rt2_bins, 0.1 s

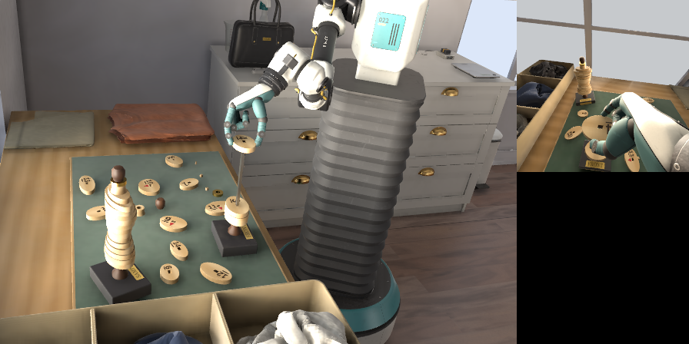R 672 -291 299, 48 17 -86, 31 -95 -1, 31, tips 16 15 125, 16 77 126, 7 45 63, -10 43 56, -22 42 51. Base. Camera 1768 -70 822, -87 -14 -47, -22 97 11

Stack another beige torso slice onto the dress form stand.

0 128 128 125 128 128 128 214 128 128 128 128 128 128 128 128 128 128 128 128 128 128 128 128 128 128
